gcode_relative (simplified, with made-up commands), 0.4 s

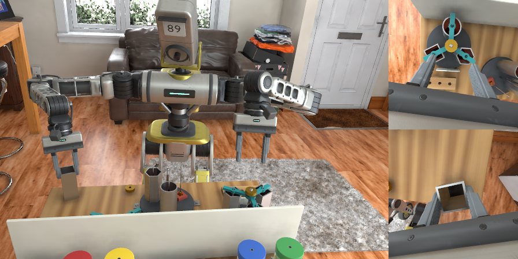R 421 -333 90, 29 14 -95, 43 -90 0, 42. L 496 210 217, 34 -1 -94, -3 -100 1, 60. Base. Camera 1234 11 675, -89 4 -45, 2 100 6

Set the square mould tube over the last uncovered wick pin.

T1 G91 G1 X-0.3 Y-0.2 Z8.6 A0.0 B0.0 C-0.2 S32.3
